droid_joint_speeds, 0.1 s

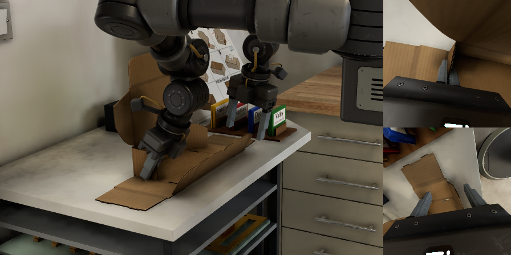R joints 104 13 -119 119 -64 -11 108, 468 -124 971, 21 -2 -98, -97 10 -21, 78. L joints 96 16 -123 107 -59 -33 1, 564 144 928, 50 2 -87, 3 -100 0, 3. Torso joints 802. Camera -226 1183 1403, 52 -81 -28, -84 -54 -3

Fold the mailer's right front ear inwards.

[-0.07, -0.02, -0.08, -0.56, 0.16, 0.17, -0.50, 0.29, -0.01, 0.00, 0.00, -0.02, 0.01, 0.01, -0.02, 1.00, 0.001]
